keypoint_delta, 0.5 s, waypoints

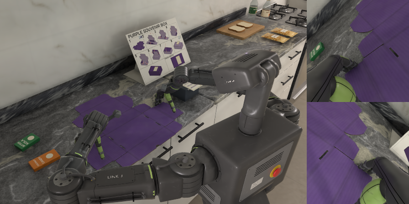R 59 827 1154, 10 99 -9, -71 13 69, 96, tips 15 -12 123, 21 106 124, 4 109 125, -13 107 122, -28 104 102. L -243 827 844, 8 99 -9, 71 -12 -69, 96, tips 15 12 123, 21 -106 124, 4 -108 125, -13 -107 122, -28 -104 102. Base. Camera 1759, 0 57 82, 100 0 0

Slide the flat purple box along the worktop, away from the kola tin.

R548502455502498497502502497t500500500i500500500m499494501 L547502455502499498502502497i500500500m500506501 B500500500
